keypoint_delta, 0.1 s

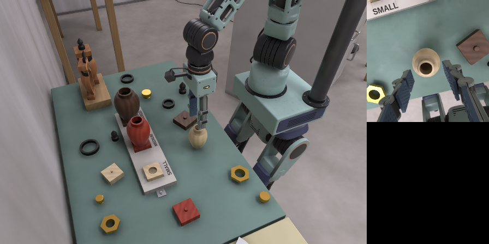R 41 630 660, 0 100 0, -40 0 92, 53. Base. Camera 1673, 0 70 71, 100 0 0

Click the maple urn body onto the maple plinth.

R504501500502500499502501499
